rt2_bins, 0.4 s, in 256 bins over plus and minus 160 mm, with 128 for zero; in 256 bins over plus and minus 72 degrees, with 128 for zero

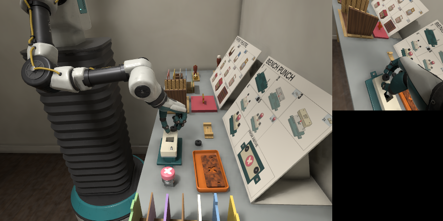R 434 -394 69, -1 -1 -100, 82 57 -1, 26, tips 15 26 125, 24 67 125, 7 67 126, -10 40 66, -22 39 59. Base. Camera 439 -999 460, -3 88 -47, 100 0 -7

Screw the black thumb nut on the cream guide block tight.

0 130 128 128 128 128 176 211 129 133 126 127 126 127 128 126 127 128 128 127 129 128 127 128 128 128
